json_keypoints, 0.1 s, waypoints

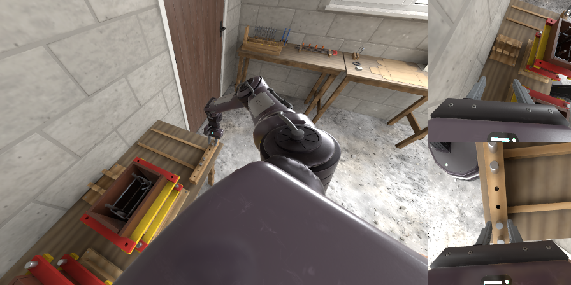R 461 -475 66, -5 18 -98, 97 26 0, 34. L 626 368 415, 25 -43 -87, -87 -50 0, 60. Base. Camera 104 -58 809, 38 -46 -80, -77 -64 0
{"right": {"points": [466.8, -496.5, 183.7, 434.7, -481.7, 65.9, 486.4, -467.8, 65.8]}, "left": {"points": [596.9, 418.8, 519.5, 591.6, 347.5, 415.1, 661.3, 387.7, 415.1]}, "base": [0.0, 0.0, 0.000]}

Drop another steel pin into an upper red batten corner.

{"right": {"points": [466.1, -496.4, 179.8, 450.8, -477.5, 61.8, 470.1, -472.3, 61.9]}, "left": {"points": [596.4, 419.7, 519.8, 591.3, 348.3, 415.5, 660.9, 388.5, 415.5]}, "base": [-0.1, 0.0, 0.000]}
